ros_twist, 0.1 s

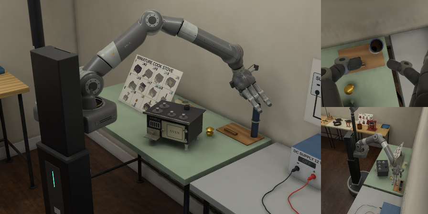R 700 -450 214, 39 -20 -90, -42 -91 2, 50, tips 0 -38 160, 30 116 165, 0 36 162, -30 125 157. Base. Camera -1055 -1434 1057, 68 61 -41, 67 -74 0

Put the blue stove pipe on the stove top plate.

twist: {linear: {x: 0.101, y: -0.062, z: 0.008}, angular: {x: 0.04, y: 0.05, z: 0.07}}
gripper: {position: 0.050}
thumb: {thumb_x: 0.000, thumb_y: 0.000, thumb_z: 0.000}
index: {index_x: 0.000, index_y: 0.000, index_z: 0.000}
middle: {middle_x: 0.000, middle_y: 0.000, middle_z: 0.000}
ring: {ring_x: 0.000, ring_y: 0.000, ring_z: 0.000}
cmd_vel: {linear: {x: 0.000, y: 0.000}, angular: {z: 0.00}}
